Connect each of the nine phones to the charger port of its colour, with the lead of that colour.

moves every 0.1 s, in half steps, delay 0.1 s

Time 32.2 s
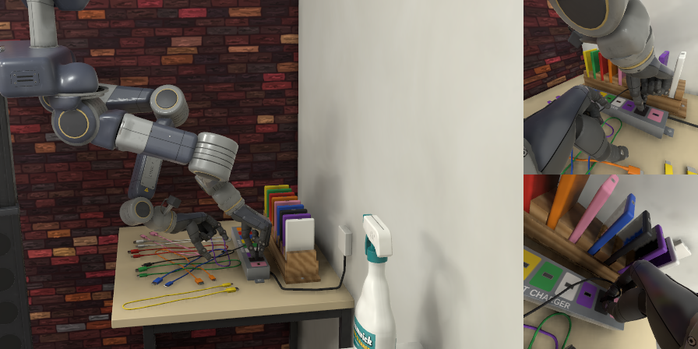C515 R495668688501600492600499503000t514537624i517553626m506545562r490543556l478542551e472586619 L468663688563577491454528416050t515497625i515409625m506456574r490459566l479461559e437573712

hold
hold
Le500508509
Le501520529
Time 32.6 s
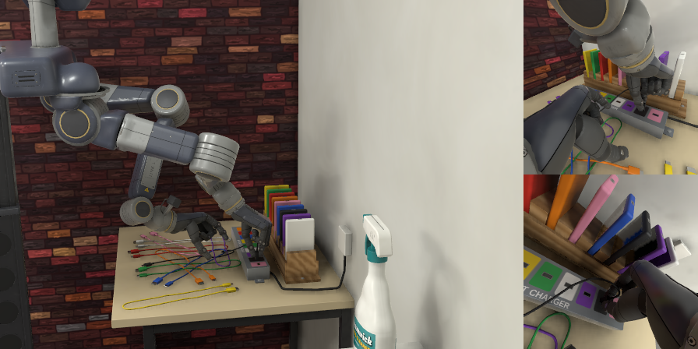C515 R495668688501600492600499503000t514537624i517553626m506545562r490543556l478542551e472586619 L468663687563577491454528416050t515497625i515409625m506456574r490459566l479461559e437573712

Le500534547
Le498536546
hold
hold
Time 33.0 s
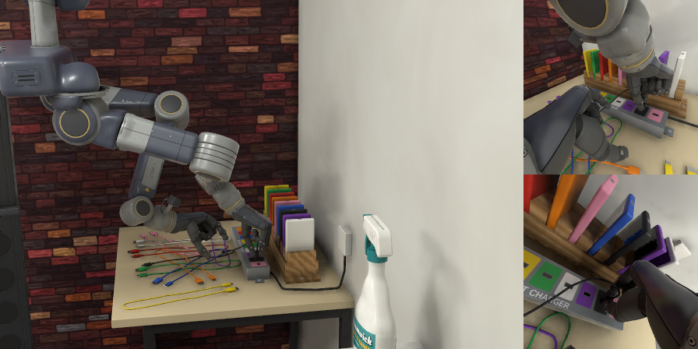C515 R495668688501600492600499503000t514537624i517553626m506545562r490543556l478542551e472585619 L467663687563577491454528416050t515497625i515409625m506456574r490459566l479461559e437579720

hold
hold
hold
Rt503524490i504476489 Lt500498499i500504496
Rt501507498i501493498 Lt500493494i500512484
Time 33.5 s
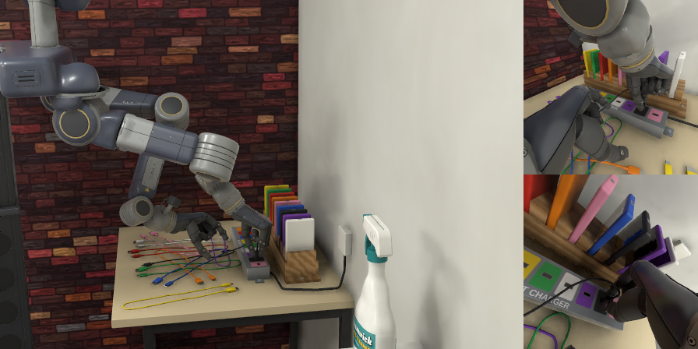C515 R495668688501600492600499503000t514537624i517553626m506545562r490543556l478542551e472586619 L467663687563577491454528416050t515497625i515409625m506456574r490459566l479461559e437580720

Rt500499500i500501500 Lt501489486i501512483
R498488499t500498500i500502500 Lt500490484i501509487
R497478501t500497500i499503500e504484500 Lt501492487i502509495
R496466500t500497499i499505499m500500501e505476498 Lt501489494i501510499
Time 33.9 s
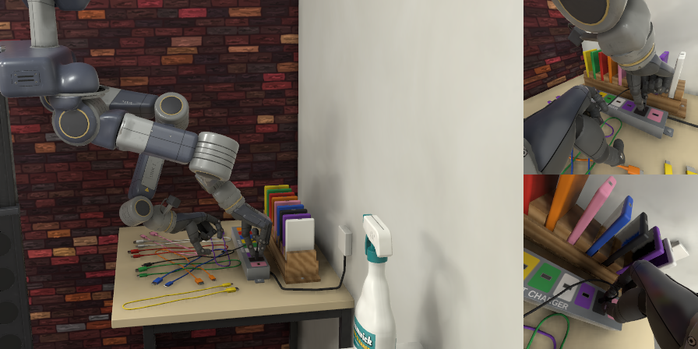C515 R495667687501600492600499503001t514534625i517555626m506545562r490543556l478542551e472585618 L467663687563577491454528416032t516486613i516423609m506456574r490459566l479461559e437580720

R495448502t501493499i499510499m500500502r500500503l500498504e506470492 Lt501490498i501505500
R497438501t501496500i499508500m500499507r500498506l500499503e506466492 L498498499498500499500t500496499i500504500
R496452500i499505500m500499505r500496505l501498506 L496492494493500501500
R495474497499500502500m500499507r500498505 L496486489484498501500t500501500
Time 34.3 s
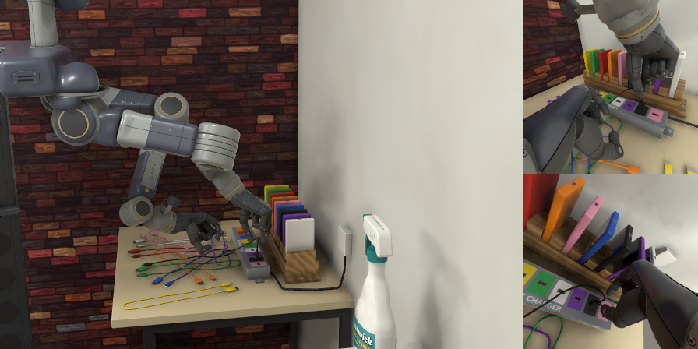C515 R495656688501600492600499503010t514529624i516563625m506544565r490543559l478540554e474578617 L467663687563577491454528416017t517476607i517431608m506456574r490459566l479461559e437580720

R495486496504506506500m500500505r500498503l501499504 L497486483462496502500t500498500
R499486493506514512500m500500505r500501503 L499488479443492499500t501497500
R500488491507518514500m500500502r500500502l500500502 L497490479437488497500t500500499i500501500
R498490490508518515500m500500502 L494492480436486494500t500498499i500504499m500500499r500500499l500500499
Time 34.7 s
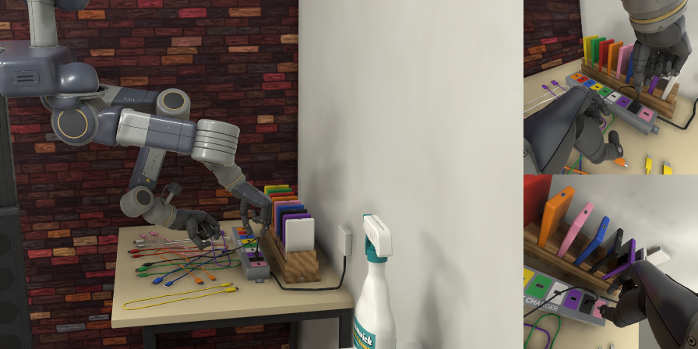C515 R495652686496600494600504498010t515529625i515565625m507543572r490540564l479539559e474577614 L467660683563573473457504410016t517475606i517433608m506456574r490459566l479461559e437578728

R496490489508518515500 L494494480440482491500t500499500i500501500m500500501r500501500l500500501
R495490491508518515500 L493494481444478487500t500496500i500503499m500500499r500500499l500500499
R495492491508518515500 L493494483446474483500t500499501i499498501m500500501r500500501l500500501
R498494490508518515500 L493494486448470484500i500498501
